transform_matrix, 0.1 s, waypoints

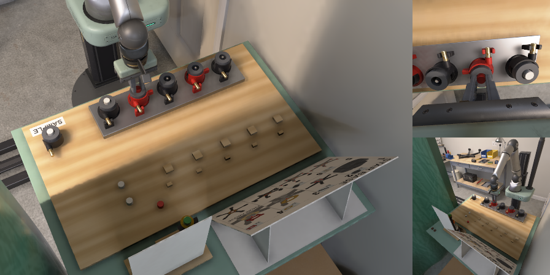R 451 -70 887, 0 0 -100, 0 -100 0, 17. Camera 1214 -358 1988, -41 30 -86, 49 87 7
matrix: 1.000 -0.001 -0.001 0.451 -0.001 -1.000 -0.003 -0.070 -0.001 0.003 -1.000 0.887; gripper: 0.017

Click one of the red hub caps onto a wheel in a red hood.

matrix: 1.000 -0.001 0.004 0.452 -0.001 -1.000 -0.003 -0.069 0.004 0.003 -1.000 0.884; gripper: 0.007
